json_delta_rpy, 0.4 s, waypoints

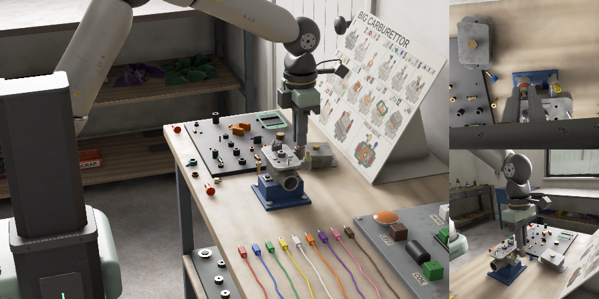R 63 -526 968, 0 0 -100, -100 0 0, 10. Camera -1285 -23 1649, 87 -22 -44, -26 -96 -3

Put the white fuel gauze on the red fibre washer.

{"arm": {"position": {"x": 0.0, "y": 0.1, "z": -3.0}, "rotation": {"roll": -0.1, "pitch": 0.0, "yaw": 0.0}, "grip": 0.07}}
